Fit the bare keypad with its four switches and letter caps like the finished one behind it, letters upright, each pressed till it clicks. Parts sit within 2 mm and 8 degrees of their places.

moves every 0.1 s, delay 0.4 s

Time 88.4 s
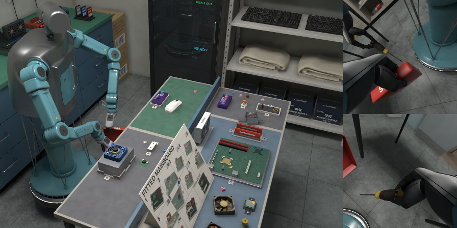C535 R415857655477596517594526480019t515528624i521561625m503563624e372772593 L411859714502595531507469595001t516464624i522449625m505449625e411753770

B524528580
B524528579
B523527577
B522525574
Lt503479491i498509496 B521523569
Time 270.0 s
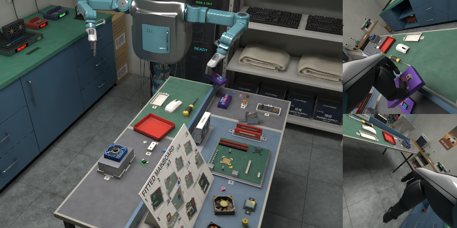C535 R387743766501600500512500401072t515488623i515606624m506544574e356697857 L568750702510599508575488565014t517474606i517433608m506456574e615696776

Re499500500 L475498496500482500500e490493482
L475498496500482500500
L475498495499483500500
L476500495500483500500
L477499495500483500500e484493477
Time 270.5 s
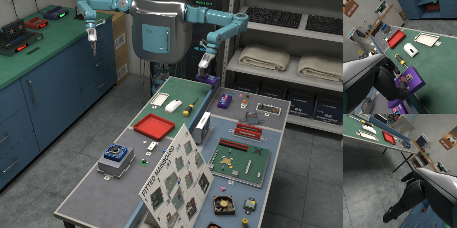C535 R387743766501600500512500401072t515488623i515606624m506544574e356697857 L553750699507599511549487586015t517474606i517433608m506456574e612696769

L477499495500483500500e482491477
L478499495499483500500
L479501495500483500500
L479501495500483500500t499500499
L479501495500483500500
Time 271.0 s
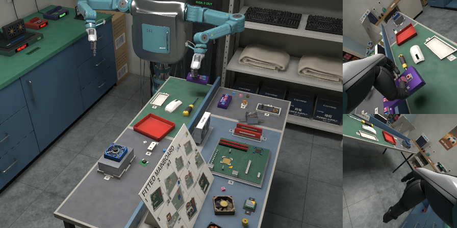C535 R387743766501600500512500401072t515488623i515606624m506544574e356698857 L540750696503599512519488597015t518474606i517433608m506456574e605692758

L479501495500483500500
L479501495500483500500t499499499
L479500495500483500500
L479500495500483500500e469494482
L480501495500483500500t499499499
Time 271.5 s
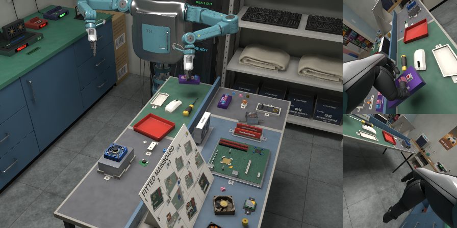C535 R387743766500600500512500401072t515488623i515606624m506544574e356698857 L530751694500599512491488599015t517474606i517433608m506456574e593689746

L480501495500483499500
L479501496500483500500
L479500495500483500500t499499499
L480501495500484500500
L480501495500484500500
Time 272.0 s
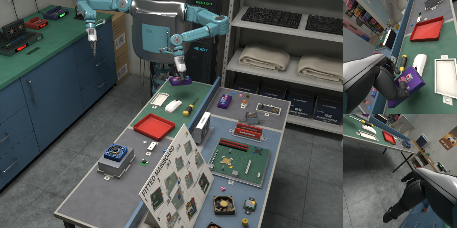C535 R387743766501600500512500401072t515488623i515606624m506544574e356698857 L518752691496599511458488590015t517474606i517433608m506456574e578688736

L479501495500483500500
L479501495500483499500
L479501495500483499500t499499499
L480503496500484500500
L480507495500484500500e466505499
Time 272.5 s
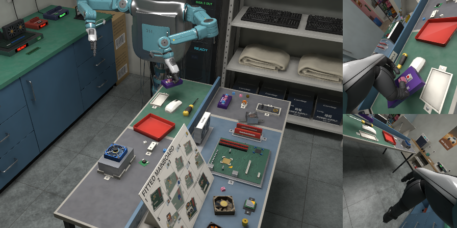C535 R387743766501600500512500401072t515488623i515606624m506544574e356698857 L508753688493599510434488574015t517474606i517433608m506456574e561689730

L481515495500484500500
L485525496500487500500t500499499
L490531497500491500500
L495528497500494500500
L497522498
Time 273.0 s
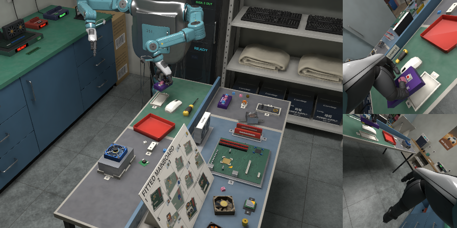C535 R387743766500600500512500401072t515488623i515606624m506544574e356698857 L495756685491599507413488548014t517474606i517433608m506456574e543692727

L499515499500499500500
L499509500500499500500
hold
L500500500
hold
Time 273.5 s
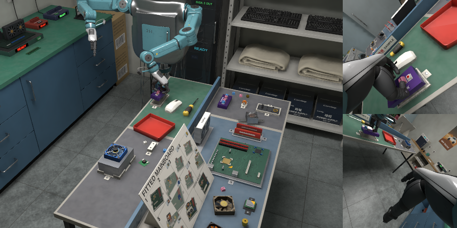C535 R387743766501600500512500401072t515488623i515606624m506544574e356698857 L491770683490599506407488536014t517474606i517433608m506456574e532702729

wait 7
Lt499500500
hold
hold
Lt500500499
Lt500499499
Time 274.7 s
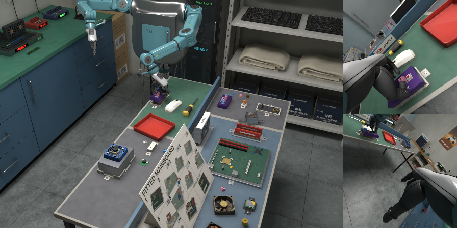C535 R387743766501600500512500401072t515488623i515606624m506544574e356698857 L491772683490599506407488535014t517474606i517433608m506456574e531703729

hold
hold
hold
hold
hold
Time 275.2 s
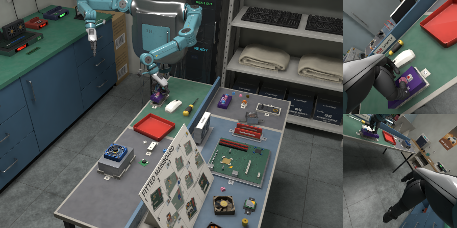C535 R387743766501600500512500401072t515488623i515606624m506544574e356698857 L491772683490599506407488535015t517474607i517433608m506456574e531703729

hold
Lt499499498
hold
hold
Lt499499499
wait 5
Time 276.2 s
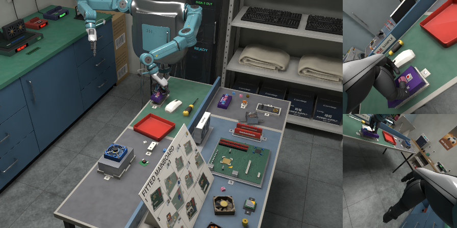C535 R387743766501600500512500401072t515488623i515606624m506544574e356698857 L491772683490599506407488535014t517474606i517433608m506456574e531703729

hold
hold
hold
hold
hold
Lt499500500
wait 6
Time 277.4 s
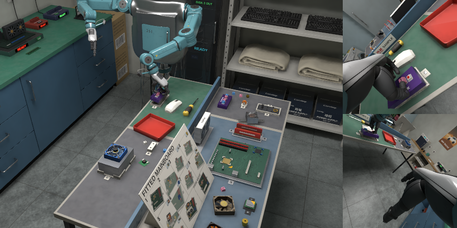C535 R387743766501600500512500401072t515488623i515606624m506544574e356698857 L491772683490599506407488535015t517475607i517433608m506456574e531703729

Lt500499498
hold
Lt500498498
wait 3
L500499500500500499500
L500500500500500497500t499500500
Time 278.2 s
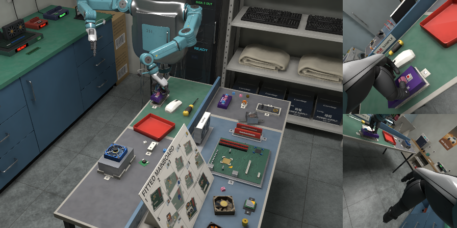C535 R387743766501600500512500401072t515488623i515606624m506544574e356698857 L491772683490599506407488535015t517474606i517433608m506456574e531703729

L500502500501499494500
L500503501501499492500
L500503501501499492500
L500502500501499492500
L500502500501499492500
L500502501501500492500
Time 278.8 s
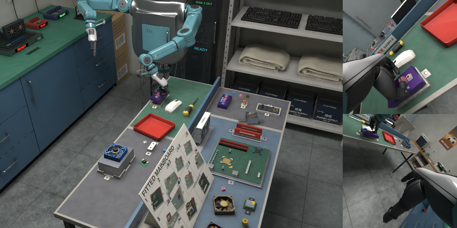C535 R387743766501600500512500401072t515488623i515606624m506544574e356698857 L491773683494600506407492535014t517474606i517433608m506456574e528704730

L500501501500500495500
hold
hold
L500499500
Lt498499498
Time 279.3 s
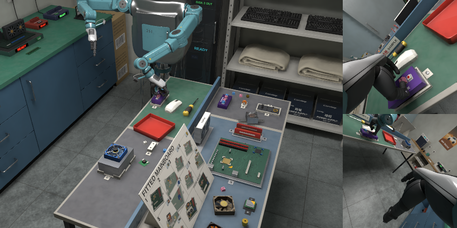C535 R386743766501600500512500401072t515488623i515606624m506544574e356698857 L492775683509599508406506533015t517474607i517433608m506456574e517708734

L500499500
hold
hold
hold
hold
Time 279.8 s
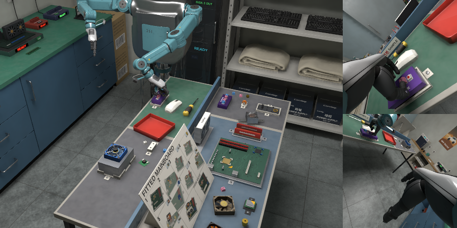C535 R387743766501600500512500401072t515488623i515606624m506544574e356698857 L492775683511599508406507533015t517474607i517433608m506456574e516708734

Lt500498499
hold
hold
hold
hold
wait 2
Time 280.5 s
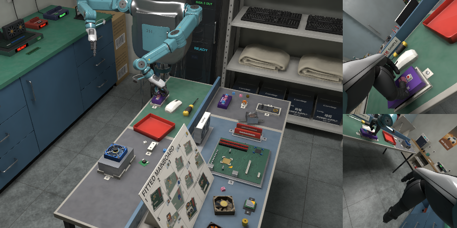C535 R387743766501600500512500401072t515488623i515606624m506544574e356698857 L492775683510599508406507533014t517474607i517433608m506456574e516708734

hold
hold
Lt499499498
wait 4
L499498500499501501500t499499499
L498497500498502502500
hold
L500500500
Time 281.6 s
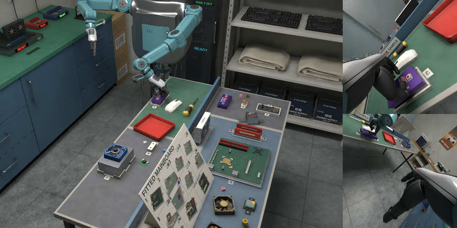C535 R387743766501600500512500401072t515488623i515606624m506544574e356698857 L492775683510599508406507533014t517474606i517433608m506456574e516708734

L500502500
L500502500
L500502500t499500499
L500503500
L500504500
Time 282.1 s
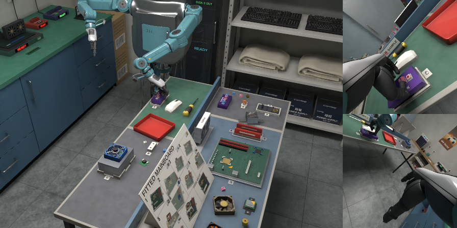C535 R387743766501600500512500401072t515488623i515606624m506544574e356698857 L491774683509599505406506535014t517474606i517433608m506456574e518707733

L500504500t499499500
L500502500
L500501500
Lt500499499
hold
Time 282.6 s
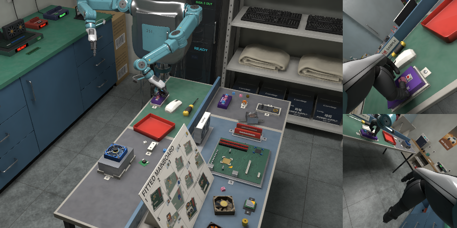C535 R387743766501600500512500401072t515488623i515606624m506544574e356698857 L491777683509599505406506535015t517475606i517433608m506456574e517709734

hold
L500500500
hold
hold
hold
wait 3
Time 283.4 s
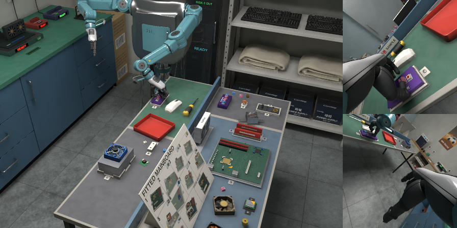C535 R387743766501600500512500401072t515488623i515606624m506544574e356698857 L491778683509599505406506535014t517474606i517433608m506456574e517709734

hold
hold
hold
Lt501500500
hold
L500500500
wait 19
L500501500
L500503500
L500504500
L500505500
L501505500500500501500t501501501
L501505500500500502500
L501504500500500502500t501502502
L501504500500501503500
L501505500500501503500t501502503e507496497
L501505500500501503500t502503503
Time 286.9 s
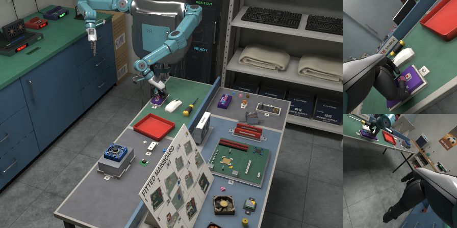C535 R386743766501600500512500401072t515488623i515606624m506544574e356698857 L491778683508600505406506535013t517473605i517433608m506456574e517710734

L501505500499500502500
L500505500499500502500
L500505500500501503500t502503504
L500506500500501503500
L500506500500501503500
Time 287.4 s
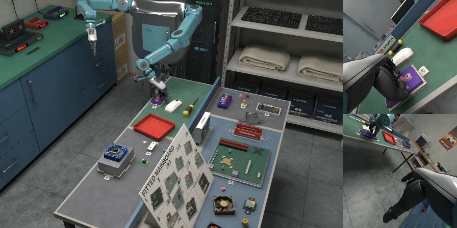C535 R387743766501600500512500401072t515488623i515606624m506544574e356698857 L491778683502600504407501536014t517473605i517433608m506456574e521708732

L500506500500501503500
L500506500499501503500t503504503
hold
L500506500500500501500t503505504
L500506501500500501500
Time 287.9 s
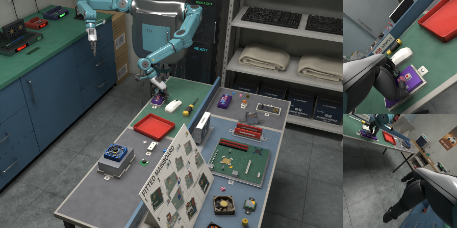C535 R387743766501600500512500401072t515488623i515606624m506544574e356698857 L491779683497600504407496537013t516473605i517433608m506456574e525707731

Lt504505504
hold
hold
hold
hold
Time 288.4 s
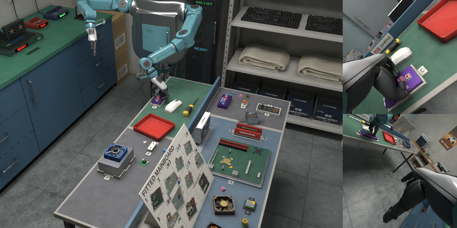C535 R387743766501600500512500401072t515488623i515606624m506544574e356698857 L491779683494600503408493538014t516473605i517433608m506456574e528706730

Lt504506503
hold
L499506500
hold
Lt503504502
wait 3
Lt503503502
